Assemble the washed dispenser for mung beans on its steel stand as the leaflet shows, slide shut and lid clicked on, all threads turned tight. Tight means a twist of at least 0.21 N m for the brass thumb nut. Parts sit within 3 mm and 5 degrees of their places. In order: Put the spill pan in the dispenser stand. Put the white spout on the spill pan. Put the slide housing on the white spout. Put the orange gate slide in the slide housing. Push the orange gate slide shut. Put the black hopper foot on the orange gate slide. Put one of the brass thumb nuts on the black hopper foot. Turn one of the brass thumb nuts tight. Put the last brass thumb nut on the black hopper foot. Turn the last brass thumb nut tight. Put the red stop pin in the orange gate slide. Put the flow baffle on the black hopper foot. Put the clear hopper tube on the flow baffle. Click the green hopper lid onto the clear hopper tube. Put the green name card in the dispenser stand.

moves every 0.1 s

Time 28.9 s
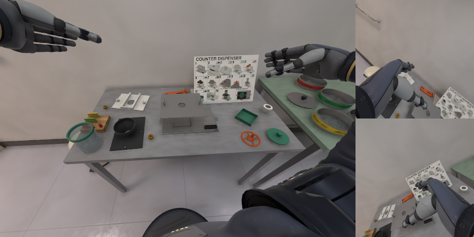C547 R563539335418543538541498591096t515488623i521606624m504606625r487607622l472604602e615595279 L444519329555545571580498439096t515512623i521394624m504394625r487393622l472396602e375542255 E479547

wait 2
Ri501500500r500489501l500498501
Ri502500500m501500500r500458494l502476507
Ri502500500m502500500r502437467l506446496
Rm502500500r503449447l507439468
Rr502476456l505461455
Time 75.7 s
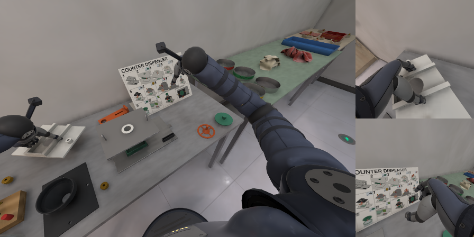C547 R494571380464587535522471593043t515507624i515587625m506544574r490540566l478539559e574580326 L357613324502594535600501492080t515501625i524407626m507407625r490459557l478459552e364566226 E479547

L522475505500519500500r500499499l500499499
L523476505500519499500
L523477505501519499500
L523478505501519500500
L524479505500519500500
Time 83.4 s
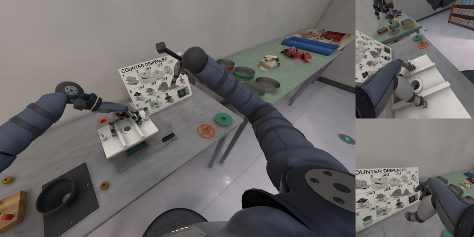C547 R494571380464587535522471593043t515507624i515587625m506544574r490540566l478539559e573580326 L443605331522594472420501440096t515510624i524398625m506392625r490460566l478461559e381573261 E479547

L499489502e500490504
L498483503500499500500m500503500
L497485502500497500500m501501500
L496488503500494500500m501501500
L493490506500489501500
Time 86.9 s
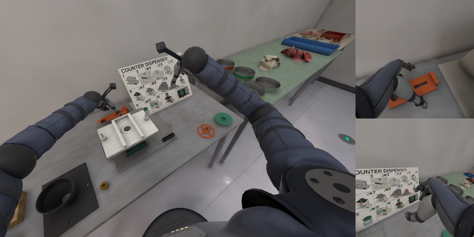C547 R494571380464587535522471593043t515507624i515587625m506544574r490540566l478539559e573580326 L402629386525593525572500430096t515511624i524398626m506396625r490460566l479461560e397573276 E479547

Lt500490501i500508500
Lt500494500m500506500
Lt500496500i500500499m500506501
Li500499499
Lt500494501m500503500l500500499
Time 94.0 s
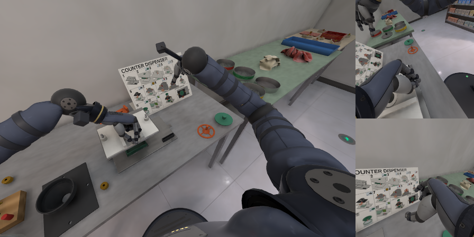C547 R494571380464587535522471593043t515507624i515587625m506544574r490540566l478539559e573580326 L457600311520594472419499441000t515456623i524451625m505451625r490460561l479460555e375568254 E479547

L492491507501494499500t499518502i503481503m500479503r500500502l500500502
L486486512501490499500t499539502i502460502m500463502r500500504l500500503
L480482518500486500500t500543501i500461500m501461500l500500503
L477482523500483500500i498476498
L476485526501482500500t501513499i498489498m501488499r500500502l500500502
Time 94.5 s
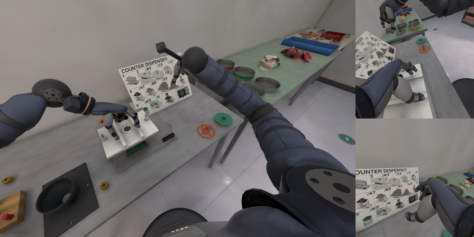C547 R494571380464587535522471593043t515507624i515587625m506544574r490540566l478539559e573580326 L449592319526594477434500425073t514498625i525410627m505410626r490460565l479460558e373564251 E479547

L476489528501482500500m501495499
L476493530501482500500t501500500i499498499m501498499
L476498532501482500500t500499500e501493503
L476502533501482500500
L476506533501481501500
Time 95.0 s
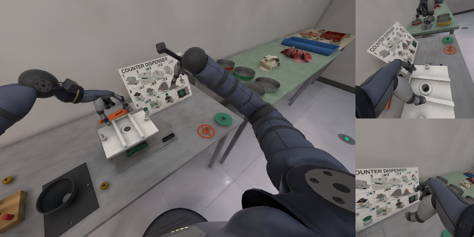C547 R494571380464587535522471593043t515507624i515587625m506544574r490540566l478539559e574581326 L436589337533594489463502407080t515501624i524406625m507405625r490460566l478460559e373562252 E479547

L476510534500481501500
L476512535501482500500
L477515534501482500500
L477518533500482501500e508501512
L477519533500482501500e509500513
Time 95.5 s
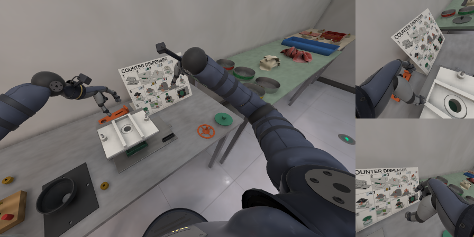C547 R494571380464587535522471593043t515507624i515587625m506544574r490540566l478539559e574581326 L422596356534594500497501400080t515501624i524406625m507405625r490460566l479460559e376562257 E479547

L477520533501481501500
L478522531501481501500
L480524529501482501500
L481524527500482501500
L482525525500481500500
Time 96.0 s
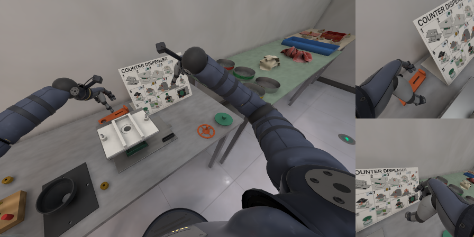C547 R494571380464587535522471593043t515507624i515587625m506544574r490540566l478539559e573580326 L411607372532594511528502404080t515501624i524406625m507405625r490460566l479460559e383565266 E479547

L484525523501481500500
L487526519500482500500
L489527516500482499500
L493525513500483499500
L497523509500485500500e516506511
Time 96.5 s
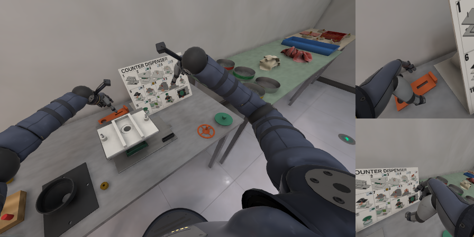C547 R494571380464587535522471593043t515507624i515587625m506544574r490540566l478539559e573580326 L403621383528594521559501419080t515501624i524406625m507405625r490460566l479460559e393571273 E479547

L499519506501489500500e512505509
L500514503501492500500
L501509501500494500500
hold
L501501500
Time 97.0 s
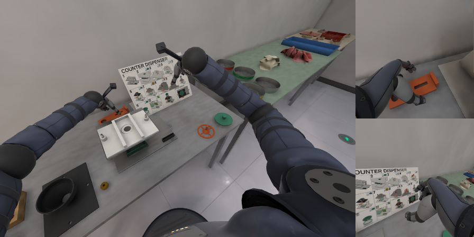C547 R494571380464587535522471593043t515507624i515587625m506544574r490540566l478539559e573581326 L402628386524594526572501431080t515501624i524406625m507405625r490460566l479460559e397573276 E479547

hold
hold
L500501500
L500504500
L500505501500501499500
L500505501
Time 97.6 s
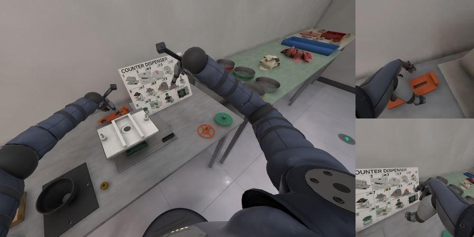C547 R494571380464587535522471593043t515507624i515587625m506544574r490540566l478539559e573581326 L403630386525593526572500430080t515501624i524406625m507405625r490460566l479460559e398574276 E479547

L500505501
L501505501
L501505501
L501505501
L501505500
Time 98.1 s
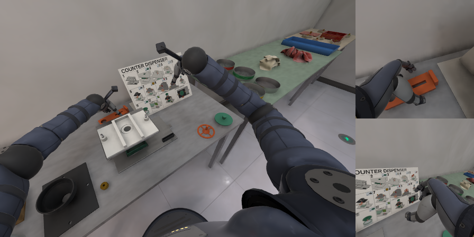C547 R494571380464587535522471593043t515507624i515587625m506544574r490540566l478539559e573581326 L403633386525593526571500430080t515501624i524406625m507405625r490460566l479460559e399575277 E479547

L501505500
L500505500
L500505501
L501505501
L501505501
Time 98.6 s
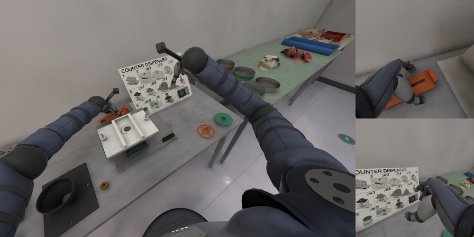C547 R494571380464587535522471593043t515507624i515587625m506544574r490540566l478539559e573581326 L403636387525593526571500430080t515501624i524406625m507405625r490460566l479460559e401577278 E479547

L501505501
L501505500
L501505500499500500500
L500505501
L501504501
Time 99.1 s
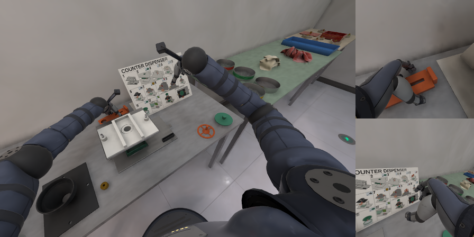C547 R494571380464587535522471593043t515507624i515587625m506544574r490540566l478539559e573581326 L403638387525594525572500430080t515501624i524406625m507406624r490460566l479460559e403578279 E479547

Lm500500501
hold
Lm499500501
Li500502500m499501501
Lt500496500i500506500m500506501
hold
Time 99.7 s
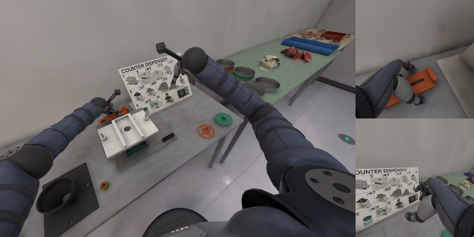C547 R494571380464587535522471593043t515507624i515587625m506544574r490540566l478539559e573581326 L403638388524594525572500430079t515501624i523407625m506406625r490460566l479460559e403578279 E479547

Lt500496500i500506500m500505500
Lt500496500i500506500m499505500
Lt500496500i500506500m499505500
Lt500496500i500505500m499505500
Lt500496500i500505500m499505500
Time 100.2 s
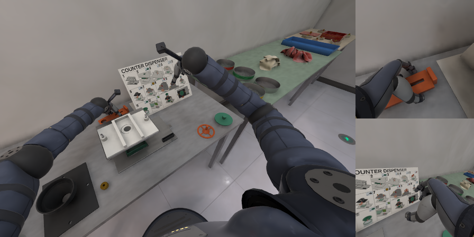C547 R494571380464587535522471593043t515507624i515587625m506544574r490540566l478539559e573581326 L403638388524594525572500430065t515494625i523418625m507410625r490460566l479460559e403578279 E479547

Lt500496500i500505500m499505500
Lt500496500i501500500m500505501
Lt500501500i500499500m500505501
Lm500505501
Lm499505500
Lm499505500
Lm499505500
Lm499505500
Lm499505500
Lm499505500
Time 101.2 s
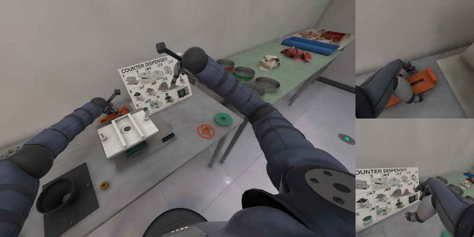C547 R494571380464587535522471593043t515507624i515587625m506544574r490540566l478539559e573581326 L403638388525594525571500430060t515493624i524418625m507418625r490460566l479460559e403578279 E479547

Lm500505500
hold
Lm500505500
Lt500490500i500505500m499504500r500500499
Lt501474497i499512499m499511498r500500497l500500498
Lt503461492i499519497m499517496
Lt503461491i498519497m499519495r500500497l501500497
Lt503460490i498523496m499523494r500500497
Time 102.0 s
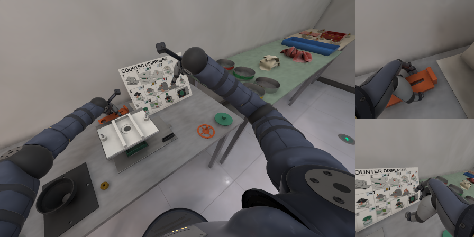C547 R494571380464587535522471593043t515507624i515587625m506544574r490540566l478539559e573581326 L403638388525594525571500430054t515489624i524420625m507420625r491460563l479460557e403578279 E479547

Ll501499498
Lr500500497l500500498
Lt504459489l500500498
Lr500500497l500500498
hold
Lr499499498l500499498
L500503499
hold
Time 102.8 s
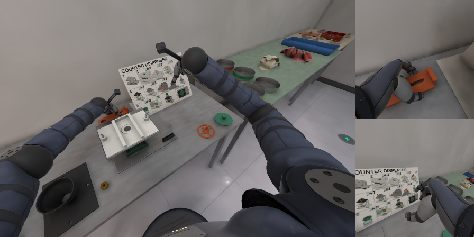C547 R494571380464587535522471593043t515507624i515587625m506544574r490540566l478539559e573581326 L403638388525594525571500430053t515489625i524421626m507421625r490459557l478459552e403578279 E479547

L500499499500501500500m498521494r500499499l500499498
L500493499500503500500
L501482497500507499500
L504472493500512499500r500498499
L507466487500516500500e474483487
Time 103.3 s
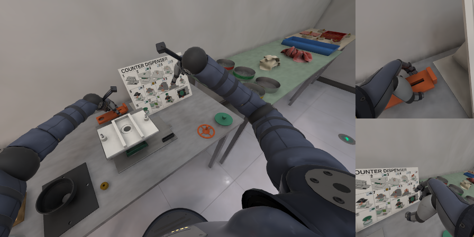C547 R494571380464587535522471593043t515507624i515587625m506544574r490540566l478539559e573580326 L405630385528593522561500421053t515489625i523421626m506421625r490458556l478458551e398575276 E479547

L510461483500518500500
L513460479500519500500
L516460476499519500500
L518461474499519500500
L521464473500519499500
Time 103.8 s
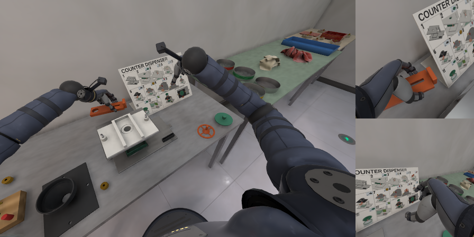C547 R494571380464587535522471593043t515507624i515587625m506544574r490540566l478539559e574581326 L414609372533594510530500405053t515489625i523421626m506421625r490457556l478458550e384567267 E479547

L523467472500519499500
L525470471499519500500
L526473470499519500500t502459489m500521494e490490489
L527477469500519500500e491491490
L528482467500519499500e492496490
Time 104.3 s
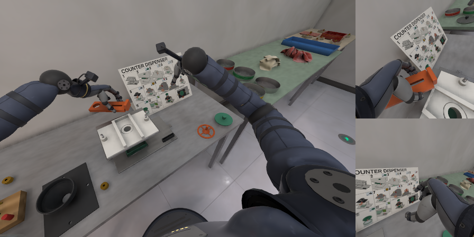C547 R494571380464587535522472593043t515507624i515587625m506544574r490540566l478539559e573581326 L428595355535594499495500400053t514489625i523421626m507421625r490457556l478458550e378562259 E479547

L529486466499519499500e494499492
L529489464499519500500e495499493
L529492463500519500500e495498493
L529495462499519500500
L527498461499519500500
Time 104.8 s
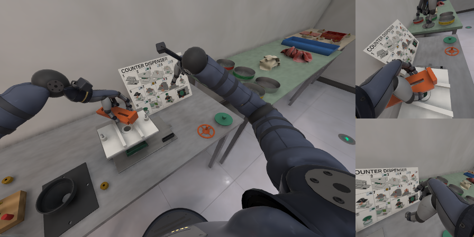C547 R494571380464587535522471593043t515507624i515587625m506544574r490540566l478539559e573581326 L442590337532594487463500407053t514489625i523421626m507421625r490457556l478458550e375561255 E479547

L526501462499519499500
L524504462499519499500
L521507464500519500500
L519509467500518500500
L515512474499517500500
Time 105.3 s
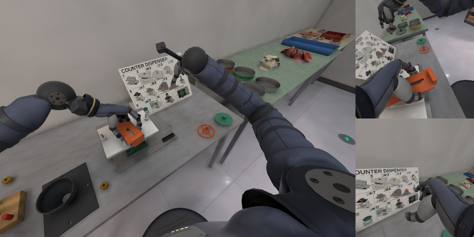C547 R494571380464587535522471593043t515507624i515587625m506544574r490540566l478539559e573580326 L455594315525594476431500428053t514489625i523421626m507421625r490457556l478458550e374566252 E479547

L511513482499515500500
L507513489499512500500e503506503
L504511494500509499500e502504502
L501507497500506499500
L500503499t505459489
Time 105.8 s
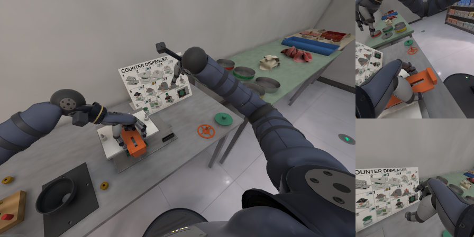C547 R494571380464587535522471593043t515507624i515587625m506544574r490540566l478539559e573580326 L457599311521593471419500441053t514489625i523421626m507421625r490457556l478458550e375569253 E479547

hold
hold
hold
L500500501501499501500
hold
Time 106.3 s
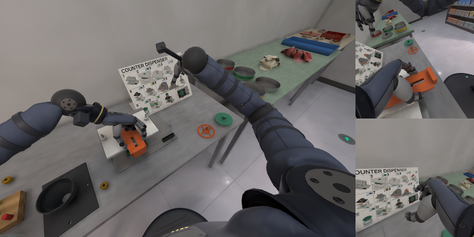C547 R494571380464587535522471593043t515507624i515587625m506544574r490540566l478539559e573580326 L458600311521594472420500441053t515490625i523421626m507421625r490457556l478458550e375569254 E479547

L501500501501499500500
L501501501501498500500
L500502501501498501500
L500502500501499501500
L501503500501500500500
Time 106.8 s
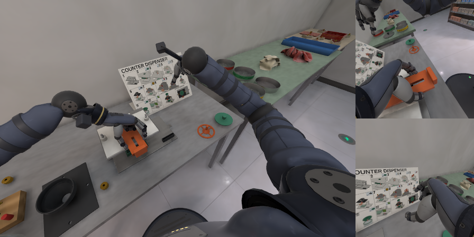C547 R494571380464587535522471593043t515507624i515587625m506544574r490540566l478539559e573580326 L458601311521594474421500439053t515490625i523421626m507421625r490457556l478458550e375569253 E479547

L500504500
L500505500
L500505500
L500505500
L500505500
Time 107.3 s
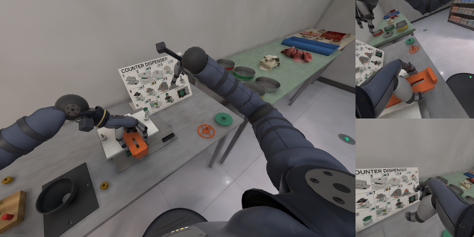C547 R494571380464587535522471593043t515507624i515587625m506544574r490540566l478539559e573580326 L458604311521594474421501439053t515490625i523421626m507421625r490457556l478458550e375571253 E479547

L500505499
L500504499
hold
hold
L500501500t502470494i499515497m499515496
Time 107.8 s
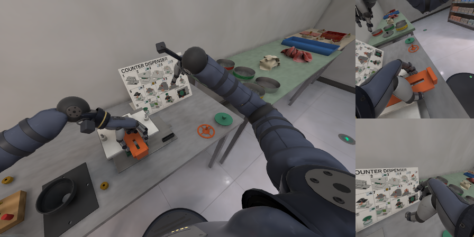C547 R494571380464587535522471593043t515507624i515587625m506544574r490540566l478539559e573580326 L458605311521594474421501439054t515490625i524421626m507421625r490457556l478458550e375572253 E479547

Lt500491499i500505499m500505499
Lt500501500i500499500m500499500
Lt500502500i500497500m500498500
Lt500502500i500496500m500497500
Lt500504500i500496500m500496500
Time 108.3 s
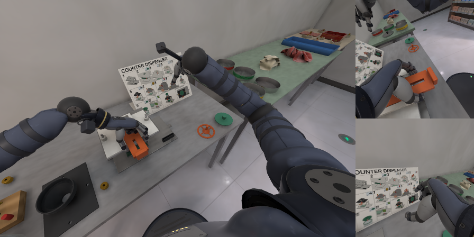C547 R494571380464587535522471593043t515507624i515587625m506544574r490540566l478539559e573580326 L458605311521594474421501439060t515493624i524417625m507418625r490457556l478458550e375572253 E479547

Lt500509499i500489500m500488500r500501502l500501501
Lt500507500i500491500m500490500r500502506l500502505
Lt500503500r500502504l500502504
Lr500503504l501501506
Lm499500500r500501505
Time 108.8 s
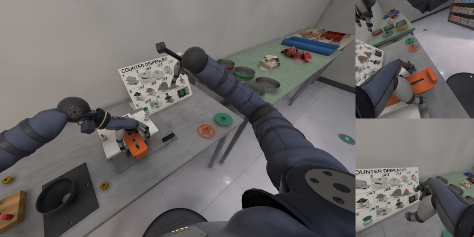C547 R494571380464587535522471593043t515507624i515587625m506544574r490540566l478539559e573580326 L458605311521594474421500439077t515500624i524408625m507408625r490460561l478461556e375572253 E479547

Lt500499500l501500504
Ll500500502
L500499500r500500502
L501499498r500500501
L507499491
L513500482
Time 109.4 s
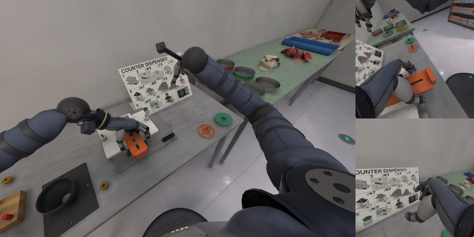C547 R494571380464587535522471593043t515507624i515587625m506544574r490540566l478539559e573580326 L459605310521594474421501439076t515499624i524408625m506408625r490460566l478461559e375572252 E479547

L516500477
L518500475
L518499476500500500500
L516499480501500501500
L511500488504500503500
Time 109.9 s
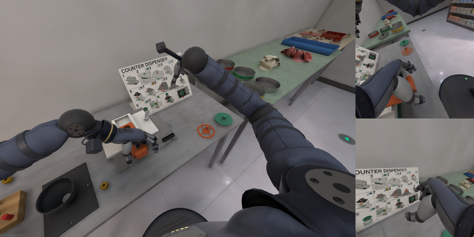C547 R494571380464587535522471593043t515507624i515587625m506544574r490540566l478539559e573580326 L468605297520595475421500439076t515499624i524408625m506408625r490460566l478461559e374572251 E479547

L508500496506500504500e501493505
L506499501507500505500
L505499502507501506500
L505500502508501506500
L506500502508500506500
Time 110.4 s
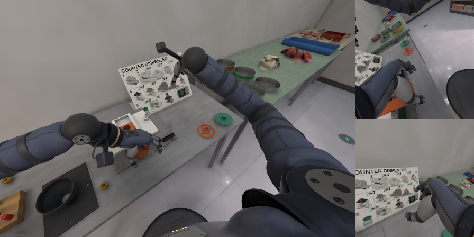C547 R494571380464587535522471593043t515507624i515587625m506544574r490540566l478539559e573580326 L472605298510599488420500440076t515499624i524408625m506408625r490460566l478460559e376569255 E479547

L506500501508500506500
L506500501508501505500
L505500502508500505500
L505500502508500506500
L506500502507500506500
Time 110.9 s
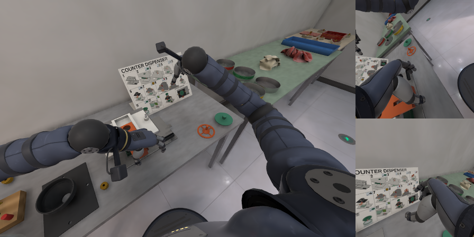C547 R494571380464587535522471593043t515507624i515587625m506544574r490540566l478539559e573580326 L474605299500600501420501440076t515499624i524408625m506408625r490460566l478460559e379567260 E479547

L506500502507500506500
L506500501508501506500
L505500501508501506500
L505500501508500506500
L505501502508500506500
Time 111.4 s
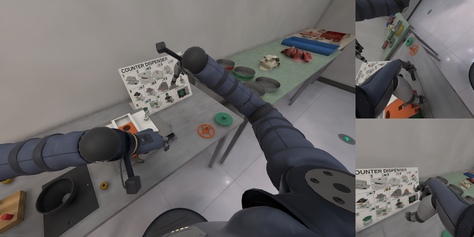C547 R494571380464587535522471593043t515507624i515587625m506544574r490540566l478539559e573580326 L477605301488598517420500440076t515499624i524408625m506408625r490460566l478460559e384566266 E479547

L503500504507500505500
L500500506505500504500
L495501510
L491500513501500501500
L490500514
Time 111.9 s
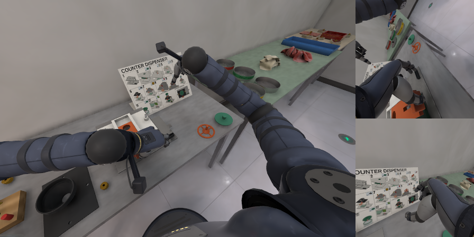C547 R494571380464587535522471593043t515507624i515587625m506544574r490540566l478539559e573580326 L475605306482595524420500440076t515499624i524408625m506408625r490460566l478461559e385565268 E479547

L490500515
L490500514
L490500513
L491500511e495496495
L494500508e496494497
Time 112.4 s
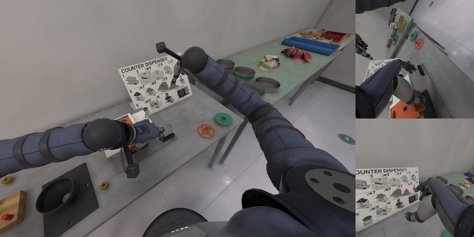C547 R494571380464587535522471593043t515507624i515587625m506544574r490540566l478539559e573581326 L470606313482595524420500440076t515499624i524408625m506408625r490460566l478460559e382564265 E479547

L496500506t499499500e497496498
L496499505e498500498
hold
L499500501
hold
hold
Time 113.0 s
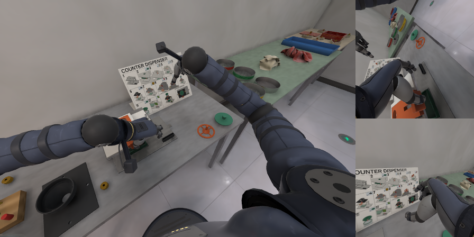C547 R494571380464587535522471593043t515507624i515587625m506544574r490540566l478539559e573580326 L468605315482595525420500440076t516499624i524408625m506408625r490460566l478460559e381563264 E479547

L504497495t497500500
L508493489
L507490489501498498500t499500500
L503488493501494495500t501500500
L495480496502491492500
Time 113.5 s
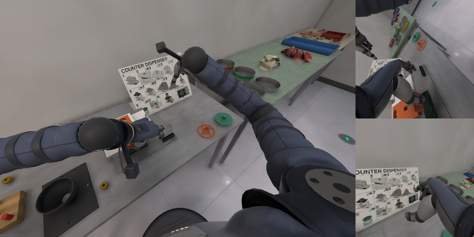C547 R494571380464587535522471593043t515507624i515587625m506544574r490540566l478539559e573580326 L471601311484596525422503437076t514499624i524408625m506408625r490460566l478460559e382563265 E479547

L488472501503488490500
L478470508505486490500
L469473516506486491500
L462481522507488493500
L459489526509489495500
